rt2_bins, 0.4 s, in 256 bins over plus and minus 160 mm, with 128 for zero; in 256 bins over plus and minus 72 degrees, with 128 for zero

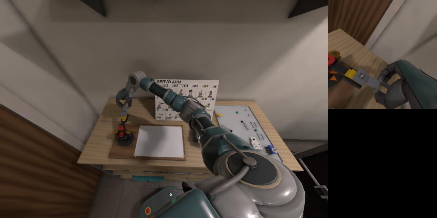R 646 -55 170, 0 2 -100, 52 85 1, 29, tips 14 26 124, 23 69 125, 6 70 125, -10 43 56, -22 42 51. Base. Head -29 50. Camera 123 -41 694, 56 -31 -77, -49 -87 0

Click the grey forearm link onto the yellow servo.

0 129 127 128 128 128 128 218 128 128 128 128 128 128 128 128 128 128 128 128 128 128 128 128 128 128 128 128
